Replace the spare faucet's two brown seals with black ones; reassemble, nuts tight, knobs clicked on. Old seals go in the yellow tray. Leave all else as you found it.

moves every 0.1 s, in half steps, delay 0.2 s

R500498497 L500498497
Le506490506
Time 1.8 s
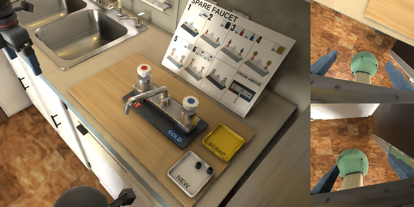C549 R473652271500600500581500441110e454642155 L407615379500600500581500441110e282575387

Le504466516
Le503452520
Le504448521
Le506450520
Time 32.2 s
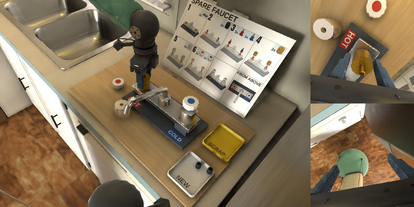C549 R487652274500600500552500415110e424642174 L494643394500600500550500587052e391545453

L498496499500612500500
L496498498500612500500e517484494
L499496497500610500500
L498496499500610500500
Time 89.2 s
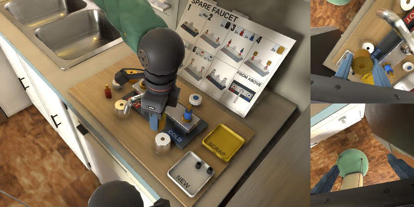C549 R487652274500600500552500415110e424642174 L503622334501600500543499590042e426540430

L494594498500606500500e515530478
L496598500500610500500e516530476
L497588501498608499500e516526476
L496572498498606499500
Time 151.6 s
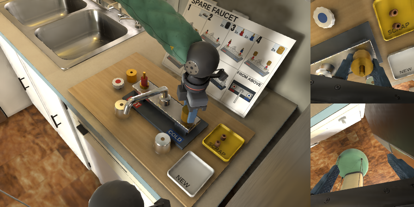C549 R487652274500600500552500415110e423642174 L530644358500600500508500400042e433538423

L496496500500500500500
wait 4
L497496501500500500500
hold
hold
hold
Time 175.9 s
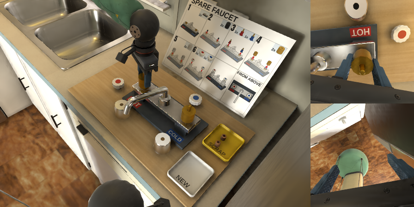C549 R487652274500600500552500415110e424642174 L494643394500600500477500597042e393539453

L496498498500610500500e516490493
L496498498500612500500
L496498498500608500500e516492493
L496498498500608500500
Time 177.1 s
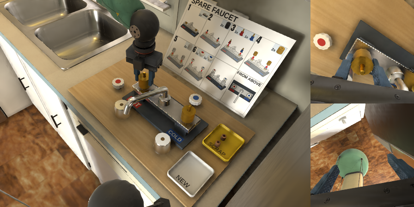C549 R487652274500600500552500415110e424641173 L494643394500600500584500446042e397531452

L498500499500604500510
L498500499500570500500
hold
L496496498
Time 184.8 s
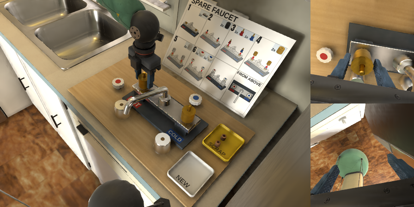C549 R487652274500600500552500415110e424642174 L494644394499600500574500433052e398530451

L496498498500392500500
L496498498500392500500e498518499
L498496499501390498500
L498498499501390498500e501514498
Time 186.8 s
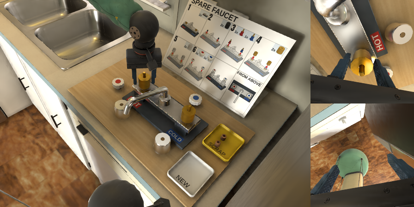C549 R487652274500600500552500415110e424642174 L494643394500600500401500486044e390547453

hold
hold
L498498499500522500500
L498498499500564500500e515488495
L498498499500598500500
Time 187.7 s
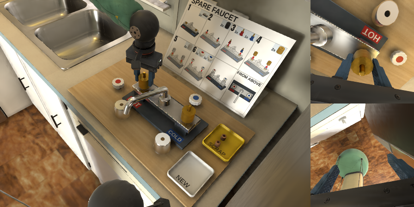C549 R487652274500600500552500415110e424642174 L494643394500600500417500556042e391543453

L498498499501610498500
L498498499501608498500
L498498499500608500500e516490493
L498498499500610500500
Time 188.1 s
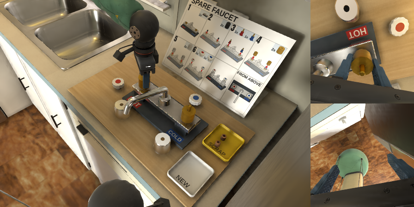C549 R487652274500600500552500415110e424642174 L494643394500600500494500600042e393539453

L498498499500610500500
L498498499500612500500e516490493
L498498499500610500500
L499498497500610500500
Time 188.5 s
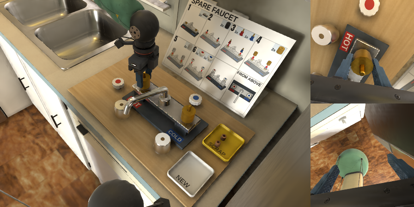C549 R487652274500600500552500415110e424642174 L494643394500600500562500578042e394536452

L499498497500608500500e516488493
L499498497500608500500
L497498497501608498500
L496498498501610498500
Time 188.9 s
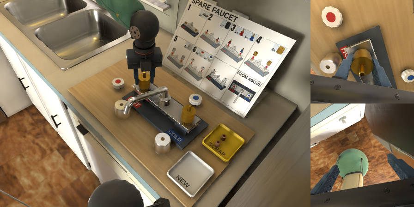C549 R486652274500600500552500415110e424642174 L494644394500600500600500507042e396533452

L496498498500608500500e516492492
L497498497500608500500
L497498497500610500500
L496498498500612500500
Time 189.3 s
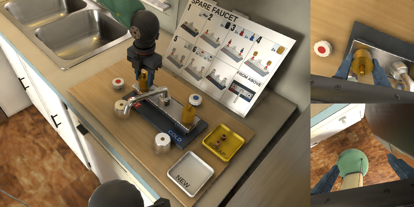C549 R487652274500600500552500415110e423641173 L494644394500600500565500424042e398529451

L496498498500594500510e514498493
L496498498500550500500
hold
hold
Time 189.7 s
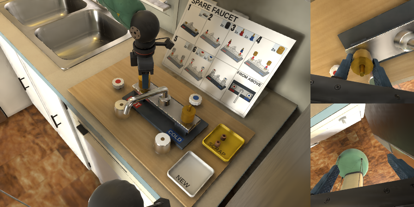C549 R487652274500600500552500415110e423641173 L494644394500600500509500400052e399528451

L498496499501482498500
L498498499501440498500
L497498501500404500500e506514496
L497498501500394500500
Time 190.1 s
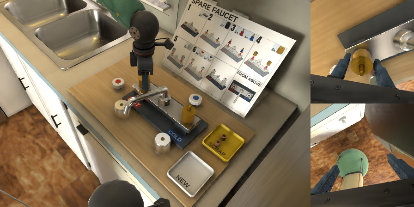C549 R487652274500600500552500415110e423641173 L494644394500600500518500402052e398528451

L498496499500390500500
L498496499500390500500e503518497
L498496499501390498500
L496498498501390498500
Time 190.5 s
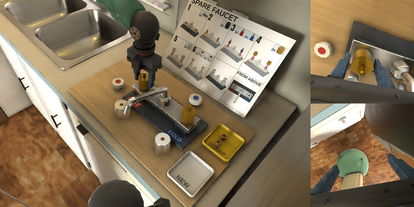C549 R487652274500600500552500415110e424642174 L494644394500600500583500445052e397530451

L496498498498390499500e501516498
L498498499498392499500
L500496500500390500500
L498498499500390500500
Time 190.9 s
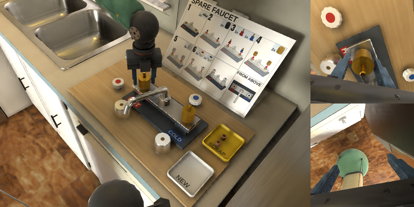C549 R487652274500600500552500415110e424642174 L494644394500600500594500534052e396533452

L498498499501392498500e501516498
L496498498500392500500
L498496499500392500500
L497498501500388500500
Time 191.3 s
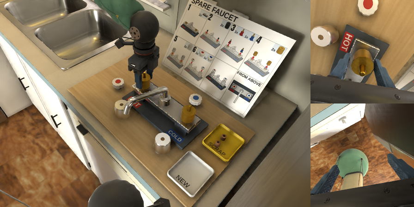C549 R487652274500600500552500415110e424643174 L494644394500600500539500592052e395537452

L497498501500388500500e502518496
L496498498500392500500
L499496497501394498500
L496498498500390500500e502520496
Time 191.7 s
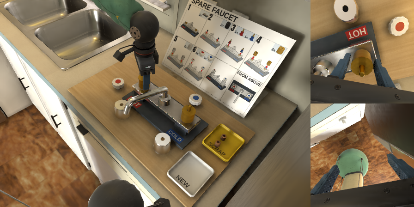C549 R487652274500600500552500415110e424642174 L494644394500600500458500591052e393540453

L498498499500390500500
L500496500500392500500
L496498498500388500500
L496498498500406500479e502520494
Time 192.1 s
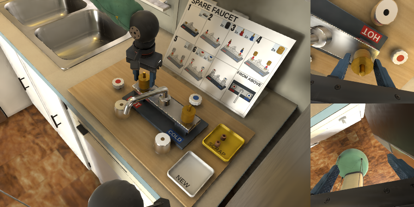C549 R487652274500600500552500415110e424642174 L494644394500600500408500539052e392543453

L498498499500444500500
L500496500
hold
hold
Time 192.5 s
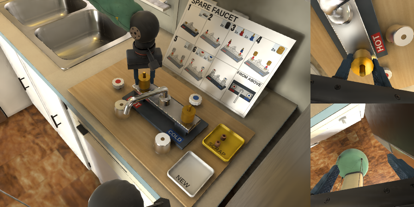C549 R487652274500600500552500415110e424642174 L494644394500600500401500485042e390546453

hold
L498496499500546500500
L498496499500592500500e515488495
L498496499500610500500
L498496499500610500500
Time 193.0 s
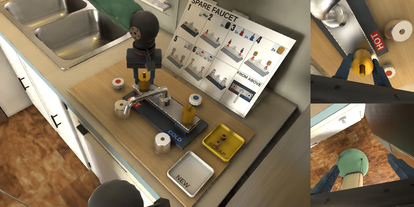C549 R487652274500600500552500415110e424642174 L494644394500600500400500508042e390546453

L498496499500610500500e517486494
L498496499500610500500
L498496499500610500500e515484495
L498496499500608500500
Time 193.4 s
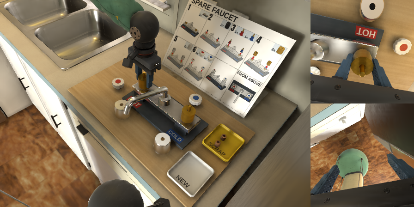C549 R487652274500600500552500415110e424642174 L494644394500600500448500586042e393541452

L498496499500608500500
L498496499500610500500e515486495
L498496499500610500500
L498496499500608500500
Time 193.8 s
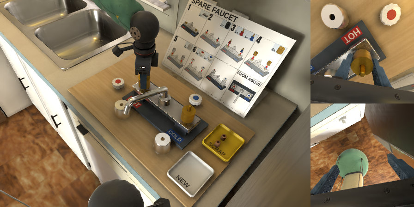C549 R487652274500600500552500415110e424642174 L494644394500600500518500598042e394538452

L498496499500608500500e513488495
L498496499500612500500
L498496499500608500500
L498496499500608500500e510492496
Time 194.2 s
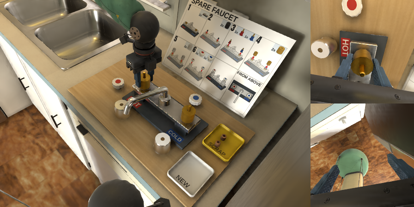C549 R487652274500600500552500415110e424642174 L494644394500600500585500553042e396535452

L498496499500608500500
L498496499500610500500
L498496499500608500500e516492492
L498496499500610500500
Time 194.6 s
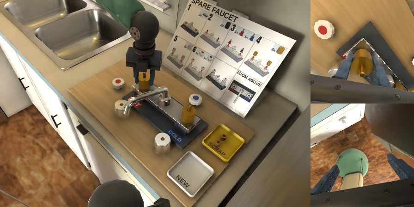C549 R487652274500600500552500415110e424643174 L494644394500600500597500474042e397532452

L498496499500608500500
L496496498500610500500e514496493
L496496498500604500500
L498496499500570500500
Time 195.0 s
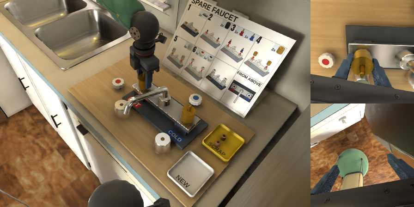C549 R487652274500600500552500415110e424642174 L494644394500600500546500411042e398530451

hold
hold
hold
L496496498500522500500
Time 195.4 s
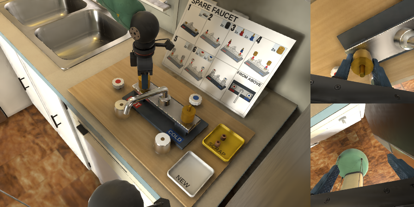C549 R487652274500600500552500415110e423641173 L494644394500600500508500400042e399528451

L496496498500538500500
L498496499500530500500
L498496499500514500500
hold
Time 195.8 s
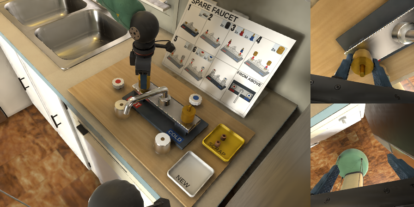C549 R487652274500600500552500415110e423641173 L494644394500600500493500400043e399528451

hold
L498496499500502500518
hold
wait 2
L496498498
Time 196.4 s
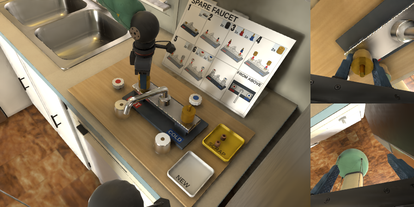C549 R487652274500600500552500415110e423641173 L494644394500600500490500400057e399528451

hold
L498492499
L498482499
L496464498
L496442498e499470502
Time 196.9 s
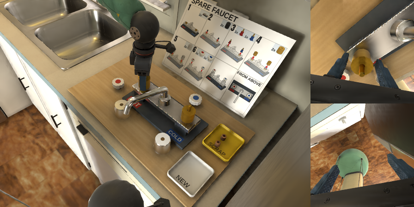C549 R487652274500600500552500415110e423641173 L494644394500600500490500401060e399528451

L490440494501484498510
L478458480500452500500
L460498460500430500500
L440542441500422500500
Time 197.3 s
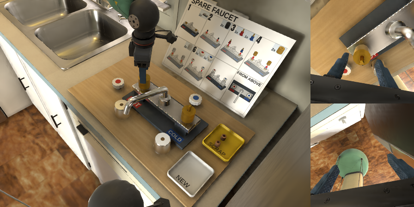C549 R487652274500600500552500415110e424642174 L494634393501600500494500400060e397521452

L430568433500422500500e506548496
L437572438500424500500e509552493
L448560448498440499500
L468536468498470499500
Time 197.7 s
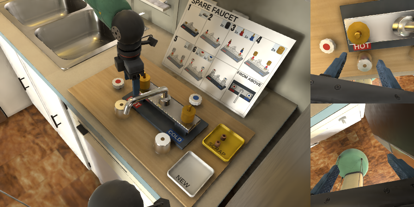C549 R487652274500600500552500415110e424642174 L481642381500600501554500416070e396529452

L484512485
L493502495
hold
hold
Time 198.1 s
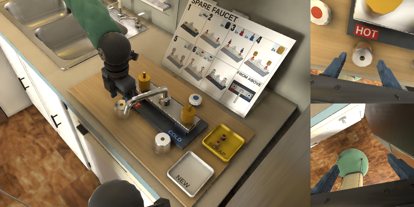C549 R487652274500600500552500415110e424642174 L475650375500600500570500429070e396534452

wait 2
L498510499
L498524499
L498534499
L498536499
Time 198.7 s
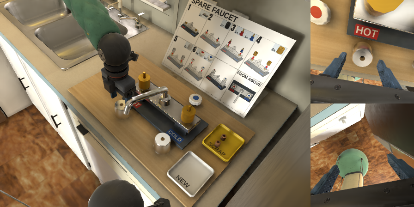C549 R487652274500600500552500415110e424642174 L475652375500600500570500429070e396536452

L496528498
L498514499
L498504499
hold
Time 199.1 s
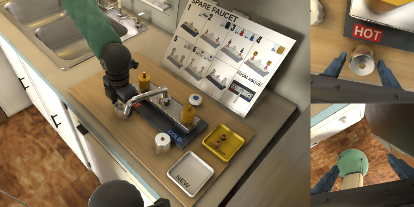C549 R487652274500600500552500415110e424642174 L475659375500600500570500428070e397539451

hold
L498496499500500500470
hold
L498498499
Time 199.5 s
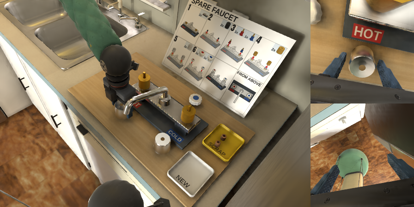C549 R487652274500600500552500415110e424642174 L475659375500600500570500428070e397540450

hold
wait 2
L496490498
L496478498
L497454501
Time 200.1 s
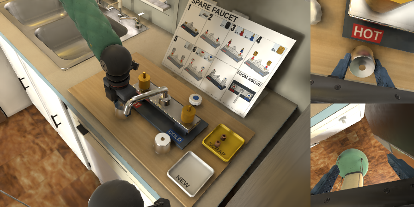C549 R487652274500600500552500415110e424642174 L475659375500600500570500428051e397540450

L499428502e498460506
L508414507e497446507
L518406518
L536404538
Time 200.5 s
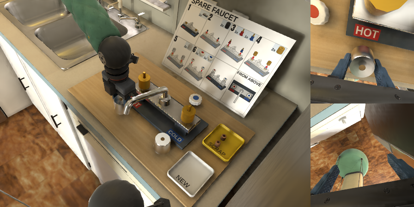C549 R487652274500600500552500415110e424642174 L475648375501600500570499428051e395531453

L553406556
L562418566
L561434563
L544468546
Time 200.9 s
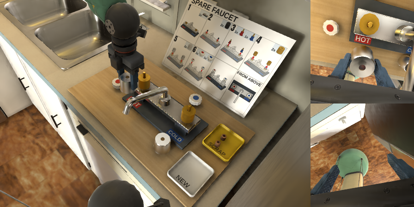C549 R487652274500600500552500415110e424642174 L485628384500600500570500428051e392520454

L530498532e522502489
L514528514
L503544503
L496546498
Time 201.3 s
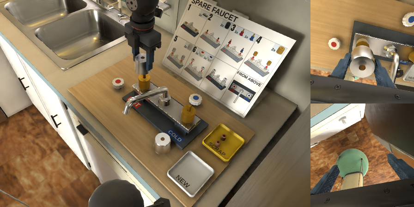C549 R487652274500600500552500415110e424642174 L494623393500600500570500428051e393519454

L497532501
L497518501
L496508498
hold
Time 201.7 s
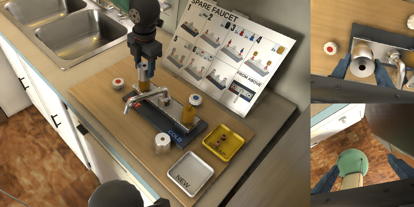C549 R487652274500600500552500415110e424642174 L495633394500600500570500428051e395524453

L498498499
hold
hold
L496504498
L496514498
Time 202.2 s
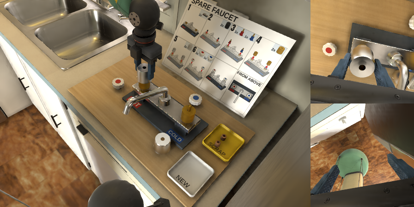C549 R487652274500600500552500415110e424642173 L495634394500600500570500428051e395525453

L496524498
L498530499
L498530499
L498526499
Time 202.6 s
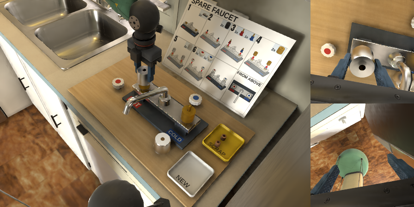C549 R487652274500600500552500415110e424642174 L494638394500600500570500428051e396528452

L498514499
L496506498
L496502498
hold
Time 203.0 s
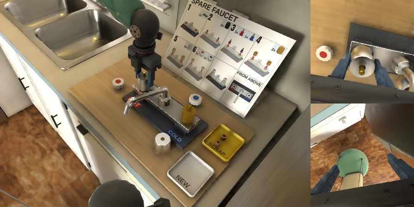C549 R487652274500600500552500415110e424642174 L495643394500600500570500429051e397530452

hold
L498498499502500501519
hold
L498498499500500500500
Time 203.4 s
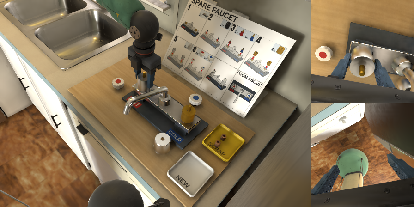C549 R487652274500600500552500415110e424642174 L494644394500600500570500429051e397531452

hold
L497492501
L496480500
L496456498e502478501
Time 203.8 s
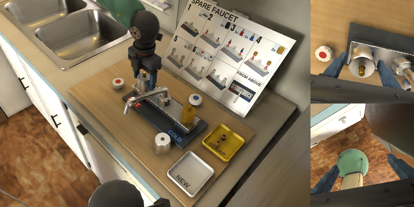C549 R487652274500600500552500415110e424642174 L494644394500600500570500428070e397531451

L498426499e497462503
Re511504509 L501404492e497454503
L503396482e503452499
L508406458
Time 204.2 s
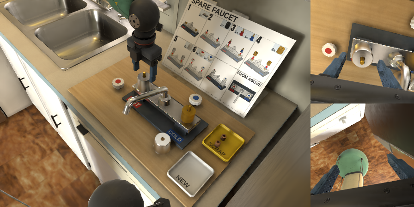C549 R487652274500600500552500415110e424642174 L494632394500600500570500429070e396525452

L521416427
L527440401
L531470392e580492453
L530490394e579500450
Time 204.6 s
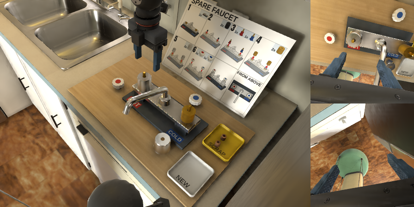C549 R486652274500600500552500415110e424642174 L499612379500600500570500428070e402514449

L530496389e584506441
L527510390
L527524397
L522554414
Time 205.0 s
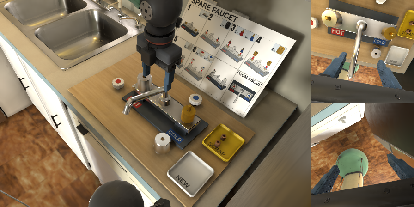C549 R487652274500600500552500415110e424643174 L505611358500600501570501429070e415513440

L515580437
L506596464
L501600487e525568471
L497598501e515564478
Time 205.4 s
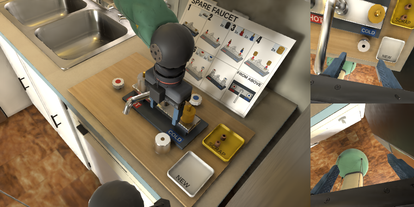C549 R487652274500600500552500415110e424643174 L510625341499600501570501429070e429522428

L495586502e512556481
L496566500
L498534499
L497514501
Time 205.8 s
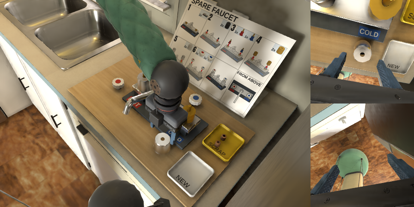C549 R487652274500600500552500415110e424642174 L510646340499600500570501429070e433534424

hold
hold
hold
hold
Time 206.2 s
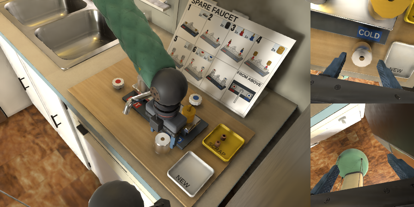C549 R487652274500600500552500415110e424642174 L510650340500600500570500428070e433537423

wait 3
L496510500
L495524502
L496534500
L497534501
